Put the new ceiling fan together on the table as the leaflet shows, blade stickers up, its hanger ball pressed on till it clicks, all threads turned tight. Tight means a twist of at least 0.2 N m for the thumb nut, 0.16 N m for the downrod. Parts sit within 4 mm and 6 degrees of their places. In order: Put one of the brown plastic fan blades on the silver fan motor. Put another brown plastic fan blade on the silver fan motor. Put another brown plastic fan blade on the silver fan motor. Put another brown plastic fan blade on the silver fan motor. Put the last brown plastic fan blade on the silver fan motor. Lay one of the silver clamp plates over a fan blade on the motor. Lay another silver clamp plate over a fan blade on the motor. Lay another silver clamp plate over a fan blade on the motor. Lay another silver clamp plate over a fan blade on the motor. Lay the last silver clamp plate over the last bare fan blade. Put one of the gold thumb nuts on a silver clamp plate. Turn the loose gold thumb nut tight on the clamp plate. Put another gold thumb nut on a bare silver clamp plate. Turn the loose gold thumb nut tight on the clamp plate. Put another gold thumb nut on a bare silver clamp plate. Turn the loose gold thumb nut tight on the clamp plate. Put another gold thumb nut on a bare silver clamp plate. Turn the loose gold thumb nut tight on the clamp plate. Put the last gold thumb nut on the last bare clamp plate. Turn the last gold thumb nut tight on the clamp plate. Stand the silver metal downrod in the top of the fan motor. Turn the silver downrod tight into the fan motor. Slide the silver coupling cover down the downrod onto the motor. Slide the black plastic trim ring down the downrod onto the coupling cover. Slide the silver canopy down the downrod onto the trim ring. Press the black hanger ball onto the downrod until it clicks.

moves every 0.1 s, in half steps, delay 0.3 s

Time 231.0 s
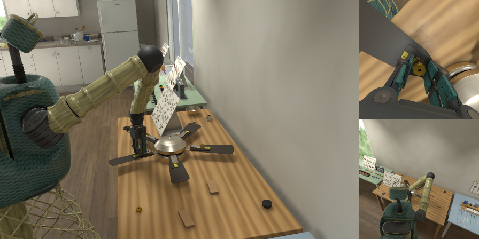C522 R431708649500600500564500577035e464561576

hold
hold
R500500500500520500500
R498500501500560500500e491486511
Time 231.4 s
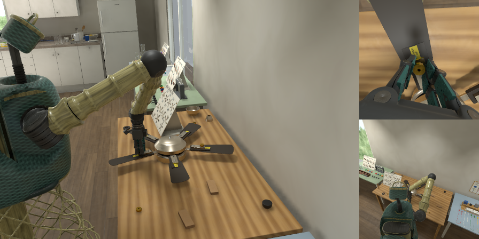C522 R431708649500600500513500599024e467565573

R498500501500592500500
R498500501500602500500e481476519
R498500501500604500500
R498500501501606502500e478474522
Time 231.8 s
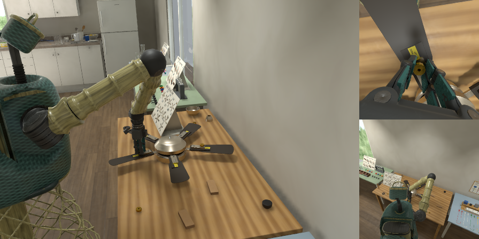C522 R431708649500600500532500595023e466564574

R498500501500606500500e475472527
R498500501500606500500
R498500501501608502500e466468532
R498500501501610502500
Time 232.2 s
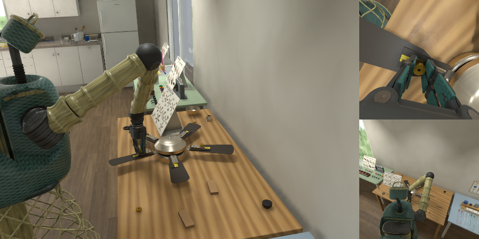C522 R431708649500600500589500545023e461558578

R498500501501612502500e454466542
R499500503498612501500
R499500503499614503500e445466547
R498500501501614502500e442468548
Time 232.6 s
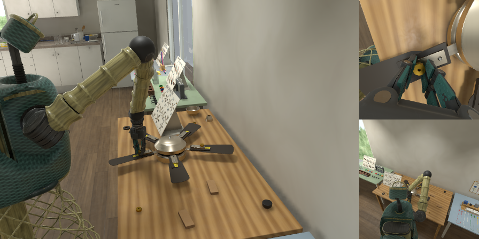C522 R431708649500600500594500466023e454551586

R498500501500612500500
R498500501500612500500e438474551
R498500501500614500500
R498500501501614502500
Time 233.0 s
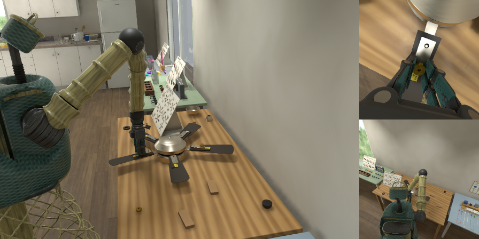C522 R432708649500600500537500407023e442543596

R498500501500612500500
R498500501500610500500e451492537
R498500501500614500500
R498500501499614503500
